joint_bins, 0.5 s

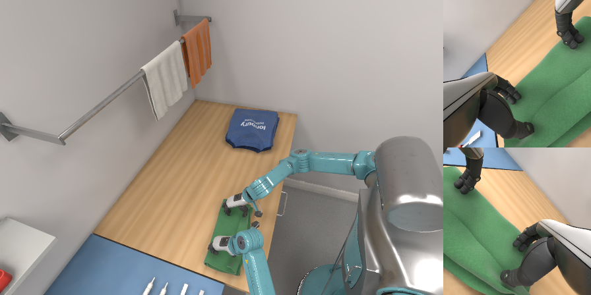R joints 77 20 -66 95 35 -86 57, 601 -59 809, -4 -1 -100, 99 10 -5, 52, tips 15 13 124, 22 80 126, 4 80 125. L joints 65 23 -51 102 27 -94 52, 595 115 810, -4 0 -100, -100 -1 4, 51, tips 15 -14 124, 21 -80 126, 4 -80 125. Torso joints 180. Base. Camera 436 443 1730, 28 -66 -69, -94 -33 -6

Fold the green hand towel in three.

127 127 128 125 129 129 127 138 128 128 128 127 128 128 128 128 128 128 127 128 125 129 129 127 138 128 128 128 128 128 128 128 127 128 128 128 128 128
